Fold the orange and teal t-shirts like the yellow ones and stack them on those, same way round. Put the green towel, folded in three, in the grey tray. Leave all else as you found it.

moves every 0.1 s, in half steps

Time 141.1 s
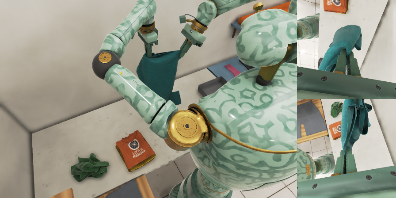C548 R528637434451585481463500593003e620563425 L492637436500600500458500591006e461597373

R502490499502500493500e497498497 L498502499
R501494498e500502500
hold
hold
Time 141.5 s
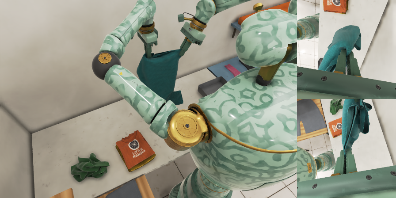C548 R529636434454587482463500593003e620563425 L491637436500600500458500591006e461598373

hold
hold
hold
hold
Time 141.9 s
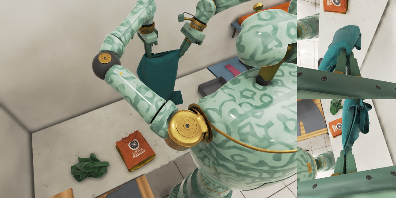C548 R528636434454587482463500593003e620563425 L492637436500600500458500591006e461598373

L500498500500500500497
hold
hold
L501498498
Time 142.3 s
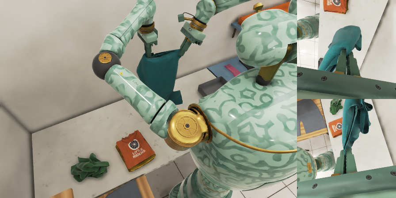C548 R529636434454587482463500593003e620563425 L492637436500600500458500591004e461598373

L501498498500500500508
L499496498
L498494499500500500522
L495494497
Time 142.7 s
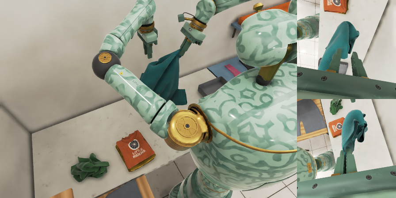C548 R529636434454587482463500593003e620563425 L491636436500600500458500591026e461597373

L494496495500500500516
L492496494
R500498500e502504508 L488496493501500498500
R501496502503498495500e500504506 L480498489506498492500
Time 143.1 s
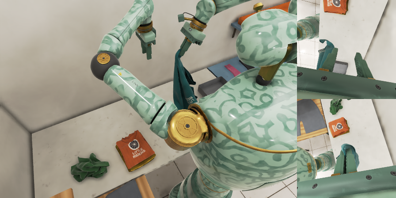C548 R529636434454587482463500593003e620563425 L489636435501600500458500591042e460597371

R503494503503498491500e494500500 L470502482510496485500
R506492505503498491500 L452506472511494480500
R509488508505500490500e494498495 L442508465510494478503
R512488511505500488500e495498497 L439508464510494478500
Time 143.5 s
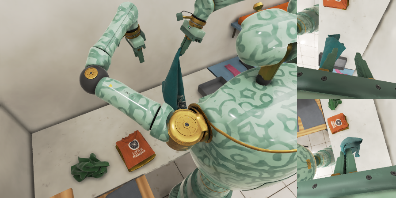C548 R530634436460590484462500593003e619563425 L480637430514599508455499589046e450604360

R512488511505498488500e493500498 L446510466510494478500
R512490511505498488500e491500498 L458510471510494478500
R510492512503498489500e491502498 L470514476511494480500
R507492508503498491500e492502500 L487514483513494480500
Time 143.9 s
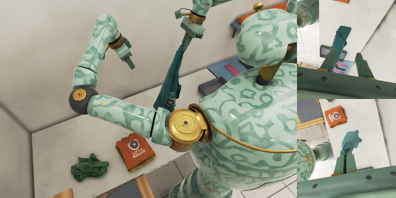C548 R532632438468594486461500592003e617563425 L470639424529594517450499587045e444611347

R506494507504500493500e494502502 L496520487513494480500
R506494507504500493500e494502502 L500522487513494481500
R507496508504498493500e492504502 L502526487515494481497
R504496507502498493500e491502498 L504532486515494481500
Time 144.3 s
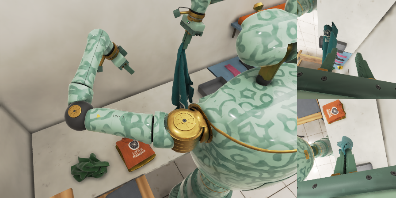C548 R533631440473596489460500592003e616564425 L470644421541587528446498584042e441618337

R504496505502498493500e489500497 L504538484515494479500
R504496507504500493500 L503540482515494479500
R504496507504500493500 L503544482513494481500
R504494507504498493500 L505550482513494481500
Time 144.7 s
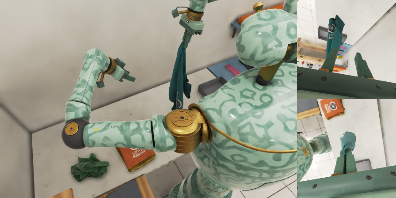C548 R534630442479597491460500592003e613563424 L471653417551577539442497581042e440625325

R504496505504498493500e492504502 L507552481515494479500
R504498507504498493500 L506556479515492479500
R504498507502500493500 L506560479515492481500
R502496506502500493500 L508562479513494481500
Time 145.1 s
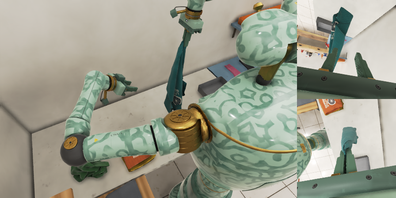C548 R534630443484598493459500591003e611564424 L472666413559563550437498578042e441628314

R501496504504498493500 L508564479513494481497
R501498504504498493500e490506501 L510566478513494481497
R502498506503500495500 L508564479513494481500
R501498504503500495500e493508506 L508556483512496486500
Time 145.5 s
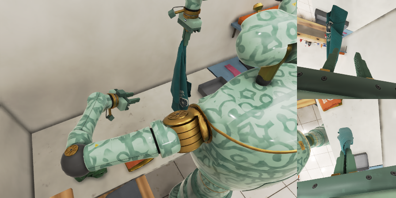C548 R534629444489599495458500591003e609565424 L474680409565549558434499575039e442631308

R501500502503498495500e493506506 L506544486509496489500
R501500502 L505530490e505518494
L505516494503500497500e505520494
L503506497501500498500e503512495
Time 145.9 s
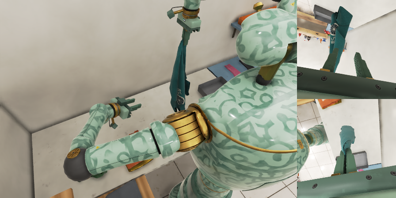C548 R534630445491600496458500591003e608566425 L475687407566543561432500574039e443635307

hold
hold
hold
hold
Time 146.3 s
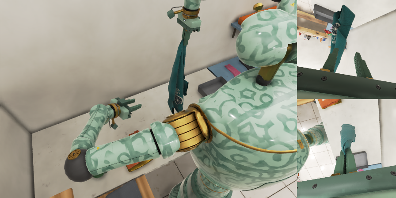C548 R534630445491600496458500591003e608566425 L475687407567542561432500573039e443635307

hold
hold
hold
hold
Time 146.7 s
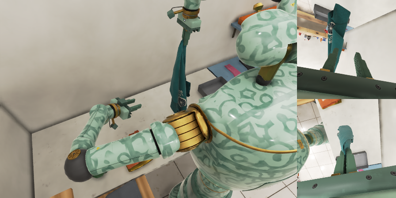C548 R534630445491600496458500591003e608566425 L475687407567542561432500573039e443635307

hold
hold
hold
hold
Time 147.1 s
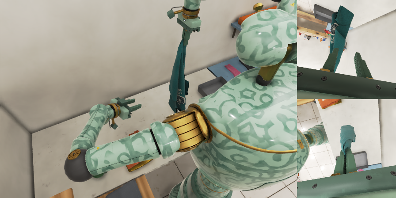C548 R534630445491600496458500591003e608566425 L475687407567542561432500574039e443635307

hold
hold
hold
hold
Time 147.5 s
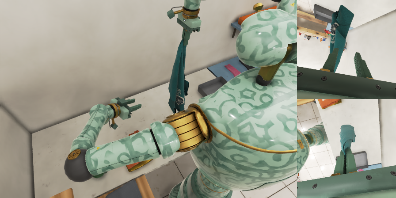C548 R534630445491600496458500591003e608566425 L475687407567542561432500574039e443635307

hold
hold
hold
hold
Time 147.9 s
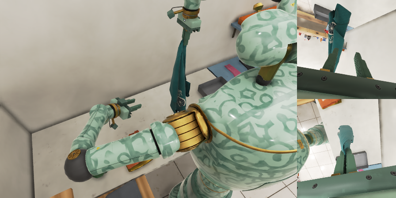C548 R534630445491600496458500591003e608566425 L475687407567542561432500574039e443635307

hold
hold
hold
hold
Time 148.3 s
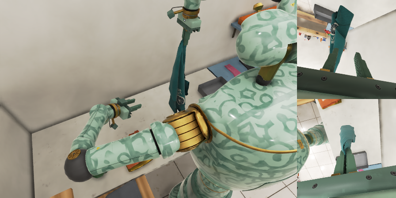C548 R534630445491600496458500591003e608566425 L475687407567542561432500574039e443635307

hold
hold
hold
hold
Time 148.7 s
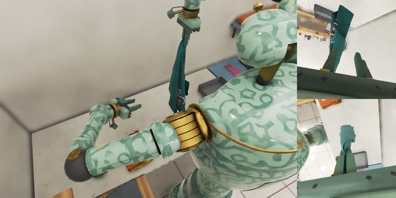C548 R534630445491600496458500591003e608566425 L475687407567542561432500574039e443635307

hold
hold
hold
hold
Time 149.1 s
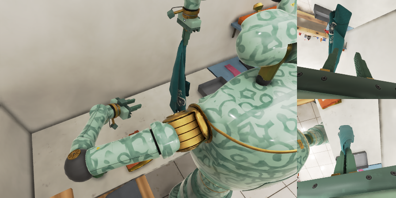C548 R534630445491600496458500591003e608566425 L475687407567542561432500574039e443635307

hold
hold
hold
hold
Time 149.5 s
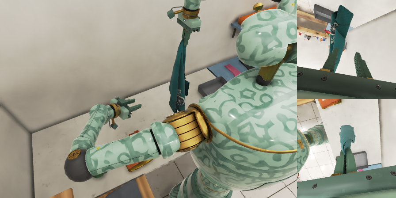C548 R534630445491600496458500591003e608566425 L475687407567542561432500574039e443635307

hold
hold
hold
R501498498500498500500
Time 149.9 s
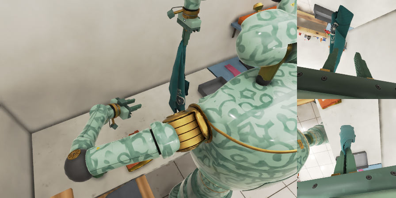C548 R534630445491600496458500591003e608566425 L475687407567542561432500574039e443635307

R501498498500496500500 L500500500501502502500
R503500495502490499500 L501500502499504502500
R502500493501486498500 L501498502499506502500
R503498491501480498500 L502498501499508502500
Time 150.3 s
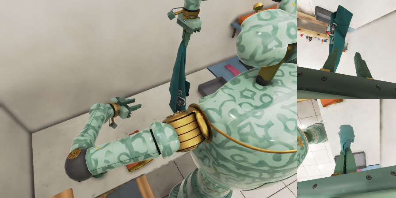C548 R535630444492600496452499588003e608566425 L475687407568544559434500575039e443636308

R503498491502476499500 L503498503497510505500
R503500489502474499500 L504498505497512505500
R505500488502474499500 L504496505497512505500
R505498488501474498500 L504498505497512505500
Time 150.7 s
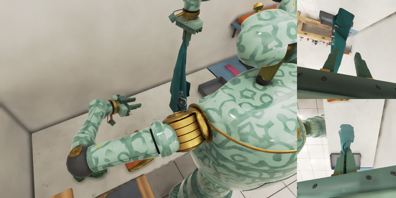C548 R535630442494600497436499577003e608566425 L475687408571547553441499580039e443637311

R505498488501474498500 L505498503497512505500
R504500486502474499500 L505498503497510505500
R504498486502472499500 L506496505497510505500
R505498488502472499500 L506496505497512505500
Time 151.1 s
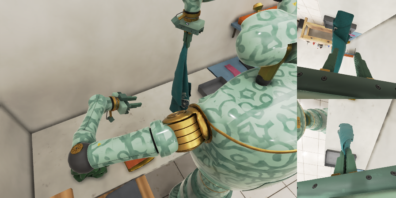C548 R536629439496600497422499563003e609566425 L476686409573550546448499585039e442639314

R505500488501474498500 L506498505497512505500
R502500487501474498500 L506498505497512505500
R502498487502474499500e500494494 L505496503497512505500
R504498486502474499500 L507496502497512505500
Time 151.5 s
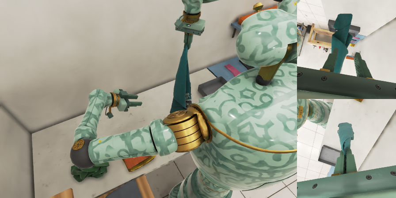C548 R536630437497600497411499546003e609565425 L477686410575554538456499590039e442640319

R506498486502474499500 L507496502497512505500
R504500486501474498500 L509498503497510505500
R505500488501472498500 L507498504497510505500
R504500486501472498500 L507498504497512505500
